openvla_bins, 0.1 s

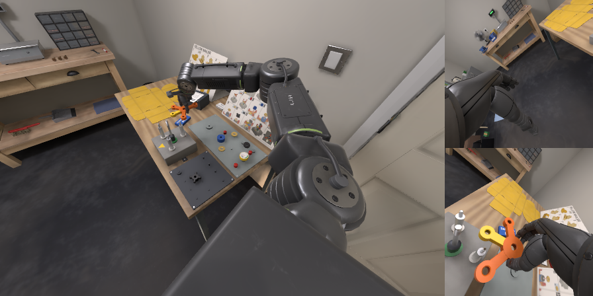R -174 -186 693, 0 66 75, -49 -66 57, 37, tips 12 12 104, 20 64 106, 5 60 105, -9 35 47, -18 35 43. L -468 112 235, 0 66 75, 74 50 -44, 81, tips 13 10 103, 18 -89 104, 3 -90 105, -11 -90 102, -24 -88 86. Base. Head -48 49. Camera 593, 0 -66 -75

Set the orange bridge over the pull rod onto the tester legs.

116 134 118 128 128 127 72 128 128 128 128 128 128 128 128 128 128 128 128 128 128 128 128 128 128 128 128 128 255 128 128 128 128 128 128 128 128 128 128 128 128 128 128 128 128 128 128 128 128
